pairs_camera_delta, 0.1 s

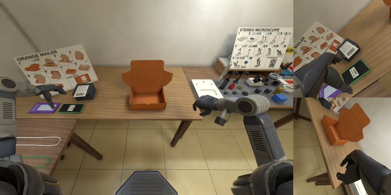R 281 77 572, 6 56 83, -61 -63 47, 12, tips 15 28 124, 15 65 125, 6 43 75, -10 40 66, -22 39 60. L -524 11 626, 0 65 76, -9 75 -65, 94, tips 15 8 124, 21 -101 126, 4 -101 125, -12 -102 122, -28 -101 104. Base. Head 0 48. Camera 1361, 0 -67 -74

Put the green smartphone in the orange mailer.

R: position x=+35 y=-2 z=-17 rotation rx=-5.6 ry=+1.5 rz=+6.1 grip=-1 thumb thumb_x=+0 thumb_y=+0 thumb_z=+0 index index_x=+0 index_y=+0 index_z=+0 middle middle_x=+0 middle_y=+0 middle_z=+0 ring ring_x=+0 ring_y=+0 ring_z=+0 little little_x=+0 little_y=+0 little_z=+0 | L: position x=-11 y=+7 z=+21 rotation rx=+0.4 ry=-2.6 rz=-3.0 grip=+1 thumb thumb_x=+0 thumb_y=+0 thumb_z=+0 index index_x=+0 index_y=+0 index_z=+0 middle middle_x=+0 middle_y=+0 middle_z=+0 ring ring_x=+0 ring_y=+0 ring_z=+0 little little_x=+0 little_y=+0 little_z=+0 | base forward=+0 left=+0 turn_left=+0.0 | head pan=+0.1 tilt=+0.0
